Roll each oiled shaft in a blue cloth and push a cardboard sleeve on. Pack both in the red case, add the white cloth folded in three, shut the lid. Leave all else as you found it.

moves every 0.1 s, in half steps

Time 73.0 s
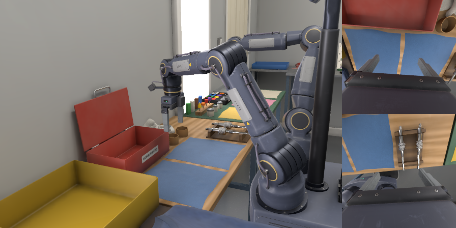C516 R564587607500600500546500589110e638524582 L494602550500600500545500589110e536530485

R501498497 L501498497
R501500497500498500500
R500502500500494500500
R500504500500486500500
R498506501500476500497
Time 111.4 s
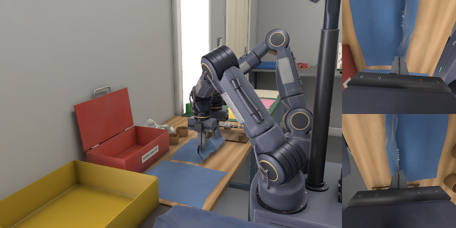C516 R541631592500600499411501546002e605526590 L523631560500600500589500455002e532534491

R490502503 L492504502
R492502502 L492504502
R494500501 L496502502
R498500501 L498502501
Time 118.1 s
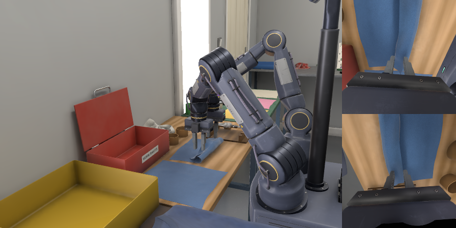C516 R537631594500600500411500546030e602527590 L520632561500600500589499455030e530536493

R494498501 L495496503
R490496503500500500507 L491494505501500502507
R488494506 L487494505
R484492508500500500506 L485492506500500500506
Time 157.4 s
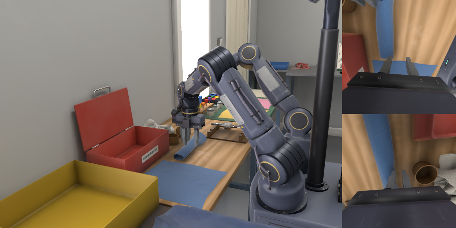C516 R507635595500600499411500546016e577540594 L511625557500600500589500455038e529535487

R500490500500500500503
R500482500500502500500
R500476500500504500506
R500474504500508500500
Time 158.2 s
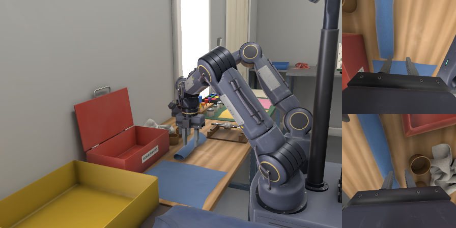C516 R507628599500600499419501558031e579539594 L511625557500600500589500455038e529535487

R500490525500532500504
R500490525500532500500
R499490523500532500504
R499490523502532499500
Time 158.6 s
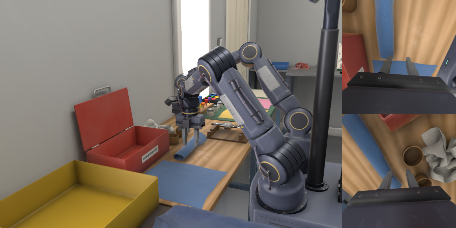C516 R506626604500600499435501576039e579539594 L511625557500600500589500455038e529535487

R499490521502530499505
R500490522500532500500
R499490523500532500504
R500492525500532500500
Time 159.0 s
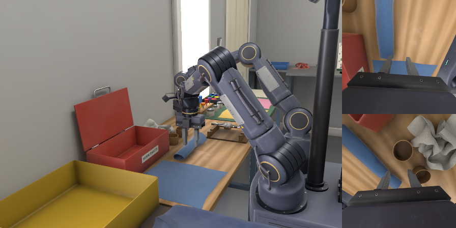C516 R506624609500600499454501589048e578539594 L511625557500600500589500455038e529535487

R499492523500532500504
R500494522500532500500
R501498524500532500504
R500502522500532500500
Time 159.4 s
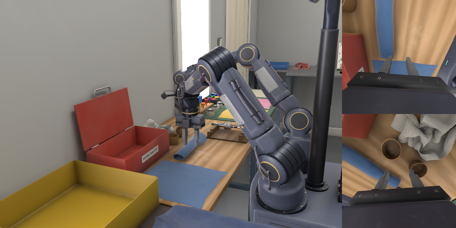C516 R505623614500600499475501597056e577540594 L511625557500600500589500455038e529535487

R499502523501530502504
R500504522500530500500
R500504522500532500504
R501504524502532499500
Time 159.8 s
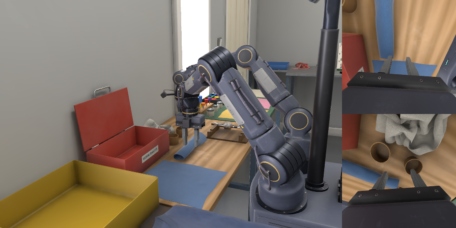C516 R505624620500600499498501600064e575542595 L511625557500600500589500455038e529535487

R500504522502532499504
R500502522500532500500
R501504524500532500503
R501504524500530500500
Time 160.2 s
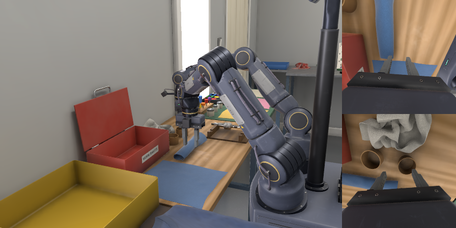C516 R505625625500600499521500598071e574544595 L511625557500600500589500455038e529535487

R499504521500530500503
R499502521501528502500
R500502518501524502500
R502502512500518500500
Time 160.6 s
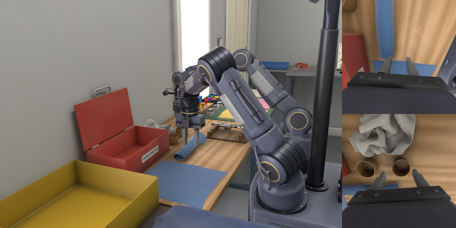C516 R504626630500600500541500591074e572545596 L511625557500600500589500455038e529535487

R501500506500512500500
R501500502
hold
R502498499500500500500
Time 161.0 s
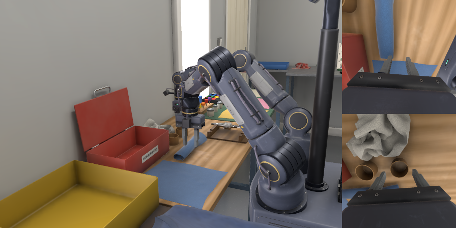C516 R504627631500600499546501589074e572546597 L511625557500600500589500455038e529535487

hold
hold
R501500497
R501504497
R502510499
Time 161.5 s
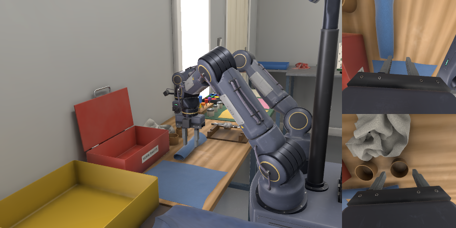C516 R504627631500600499546501589074e572546597 L511625557500600500589500455038e529535487

R502514499500500500497
R500516500500500500497
R500518500
R500520500
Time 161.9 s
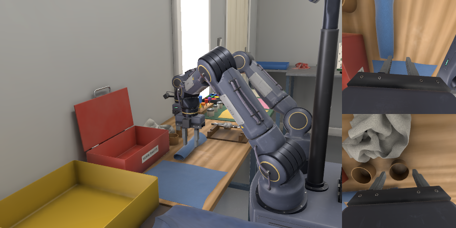C516 R504631631500600499546501589071e571547597 L511625557500600500589500455038e529535487

R502520499
R501518497
R502514499
R502510499
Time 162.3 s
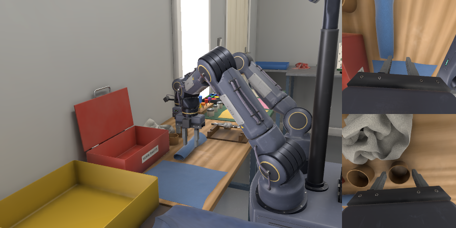C516 R504635631500600499546501589071e570548598 L511625557500600500589500455038e529535487

hold
R501500497
hold
hold
R502498499
R502498499500500500497
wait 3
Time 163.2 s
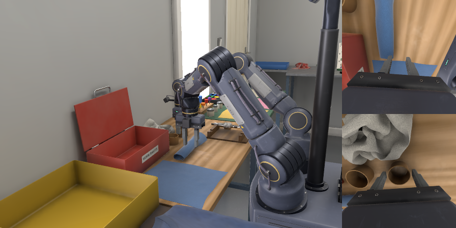C516 R504636631500600499546501589071e570549598 L511625557500600500589500455038e529535487

hold
R501498497500500500497
hold
R502498499500500500497
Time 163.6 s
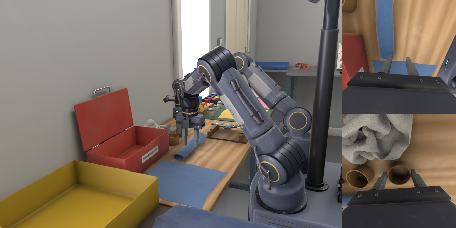C516 R504636631500600499546501589065e569549598 L511625557500600500589500455038e529535487

hold
R502498499500500500497
hold
R501498497501500502497
